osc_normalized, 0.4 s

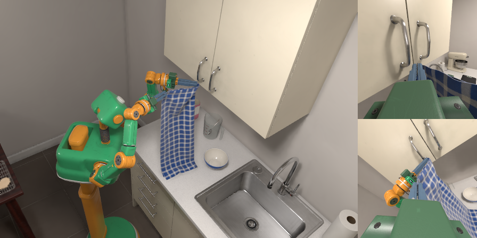R 314 146 595, 46 88 -14, 59 -42 -69, 3. L 453 268 590, 100 -2 2, -2 -100 0, 2. Camera 493 -1044 1597, -6 72 -69, 99 14 7

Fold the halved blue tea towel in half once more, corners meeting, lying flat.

[0.179, -0.246, 0.267, 0.091, -0.142, -0.217, 1.00, 0.190, -0.241, 0.255, -0.007, -0.253, -0.017, 1.00]
